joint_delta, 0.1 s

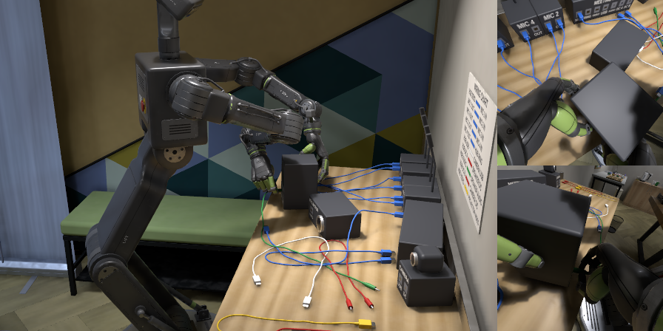R joints 69 -4 -111 86 -109 115 40, 360 -38 30, 38 -18 -91, -39 -92 2, 0, tips 13 39 105, 19 59 107, 6 45 63, -10 43 56, -22 42 51. L joints 85 14 -108 73 -68 51 -155, 460 -46 93, -61 -13 -78, -69 57 44, 68, tips 14 -8 124, 23 -91 125, 6 -89 126, -10 -40 64, -22 -39 58. Torso joints 464. Base. Camera -277 -1715 794, 29 89 -35, 95 -31 0

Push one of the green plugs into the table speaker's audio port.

R500500499498498498498504t500495500i499505500m500500500r500500500l500500500 L499499500502503504499484t501499500i500506500m500506500r500500500l500500500 B500500500
